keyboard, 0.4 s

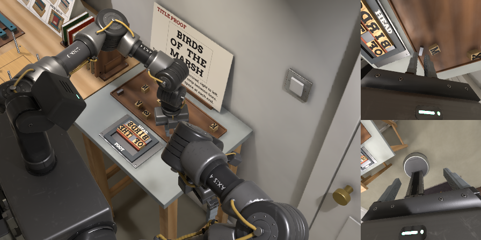R 54 1088 613, 0 100 0, 51 0 -86, 110. L -11 1442 1072, 0 100 0, 99 0 14, 17. Camera 2347, 1 79 62, 100 -1 0

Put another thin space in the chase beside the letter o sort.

L> a1 f24 w2 e1
